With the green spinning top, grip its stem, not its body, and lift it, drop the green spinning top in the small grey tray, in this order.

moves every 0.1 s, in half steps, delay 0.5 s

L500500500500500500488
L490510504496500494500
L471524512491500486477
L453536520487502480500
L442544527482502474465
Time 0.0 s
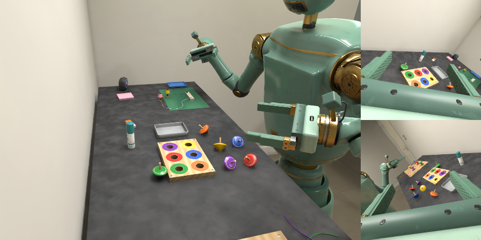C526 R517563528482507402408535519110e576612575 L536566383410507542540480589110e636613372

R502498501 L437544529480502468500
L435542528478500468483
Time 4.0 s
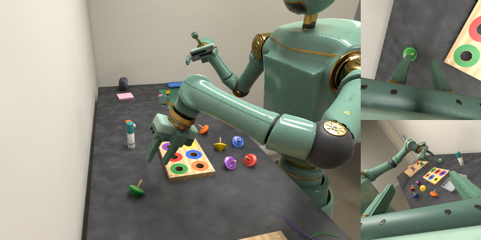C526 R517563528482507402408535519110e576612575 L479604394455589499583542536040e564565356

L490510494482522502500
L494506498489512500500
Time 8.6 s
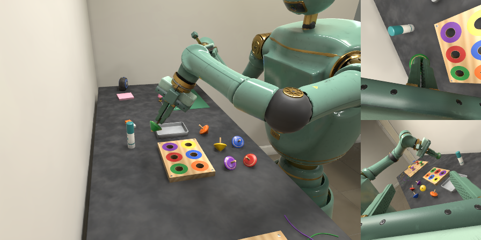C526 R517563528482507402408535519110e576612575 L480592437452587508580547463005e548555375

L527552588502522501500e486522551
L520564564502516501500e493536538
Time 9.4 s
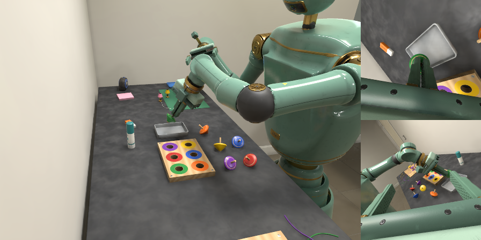C526 R517563528482507402408535519110e576612575 L490609476457588521567547442005e540562396

hold
hold
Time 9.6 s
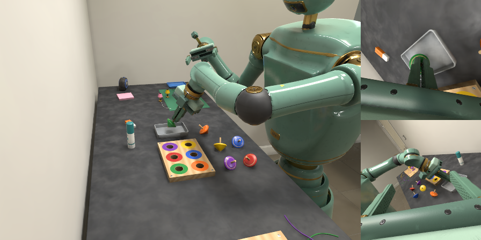C526 R517563528482507402408535519110e576612575 L491613477457587522567547442005e540563397

L501498498
hold
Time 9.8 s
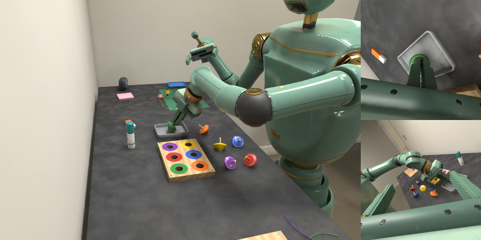C526 R517563528482507402408535519110e576612575 L491616477457587522567547442005e541564397

hold
hold
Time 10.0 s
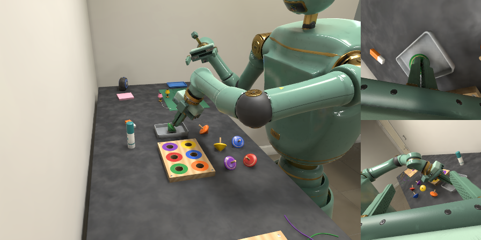C526 R517563528482507402408535519110e576612575 L491617477457587522567547442005e541565397

L501498498
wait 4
L500502500500500500521
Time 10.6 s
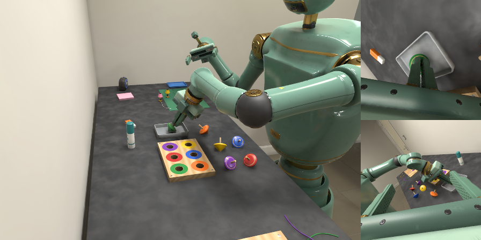C526 R517563528482507402408535519110e576612575 L491616477457587522567547442005e541565397

hold
L502500501
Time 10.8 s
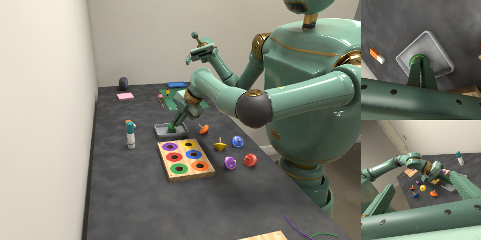C526 R517563528482507402408535519110e576612575 L491616476457587522567547442005e541565397

hold
L503496499
L508484497
L516466493500500500529
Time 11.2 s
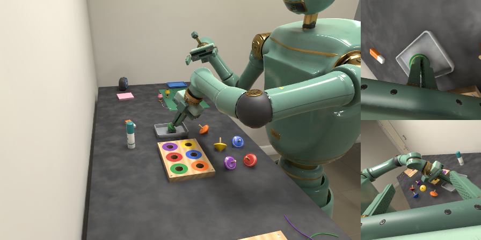C526 R517563528482507402408535519110e576612575 L491617476457587522567547442022e541565397

L523446490
L527432487
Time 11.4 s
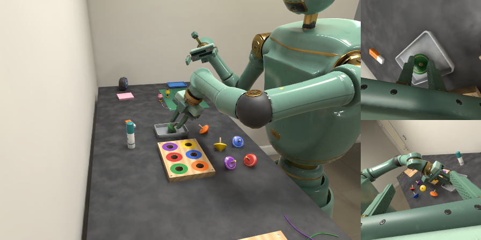C526 R517563528482507402408535519110e576612575 L491617476457587522567547442026e541565397

L527426487
L524426488
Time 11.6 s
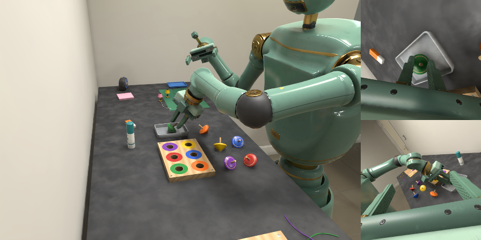C526 R517563528482507402408535519110e576612575 L491617476457587522567547442026e541565397

L519438490
L513456494
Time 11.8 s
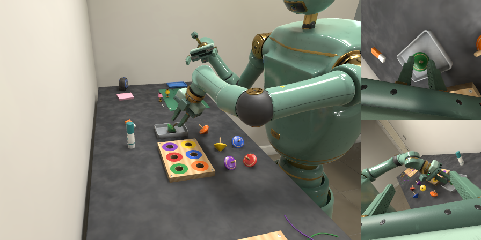C526 R517563528482507402408535519110e576612575 L492613476456587522567547442040e541563396

L507476498
hold
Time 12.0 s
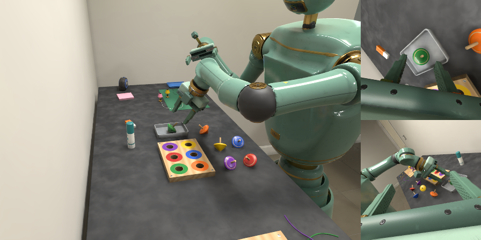C526 R517563528482507402408535519110e576612575 L496604474456587522566548442055e541555392

hold
hold
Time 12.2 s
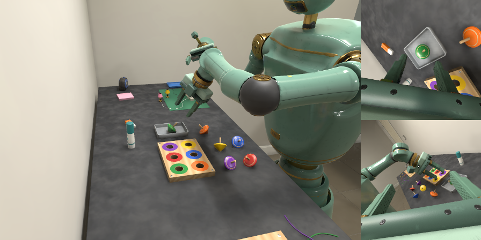C526 R517563528482507402408535519110e576612575 L498598473456587522566548443055e541552391

hold
hold
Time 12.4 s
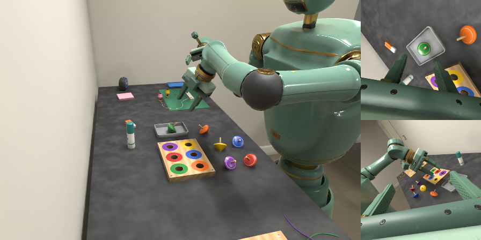C526 R517563528482507402408535519110e576612575 L499593472456587522567548442055e541549390

hold
hold
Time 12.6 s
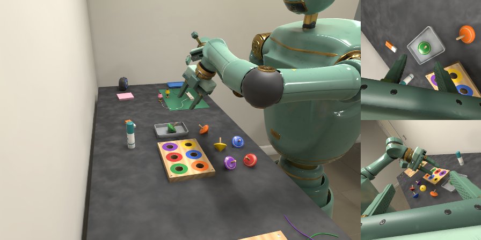C526 R517563528482507402408535519110e576612575 L500592472457587522567547442055e541548390

hold
hold
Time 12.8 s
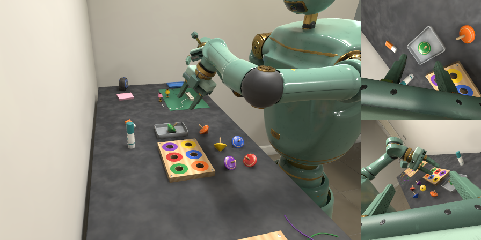C526 R517563528482507402408535519110e576612575 L500592472457587522567547442055e541548390

hold
hold
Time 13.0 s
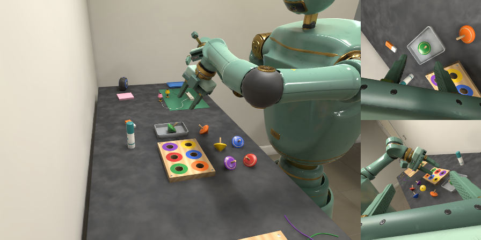C526 R517563528482507402408535519110e576612575 L499592472457587522567547442055e541548390

hold
hold
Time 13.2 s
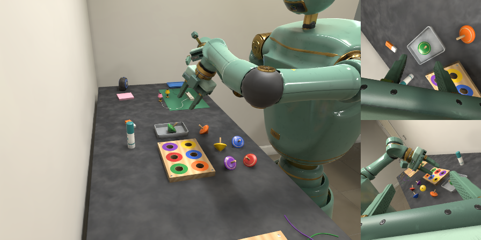C526 R517563528482507402408535519110e576612575 L499592472457587522567547442055e541548390

done
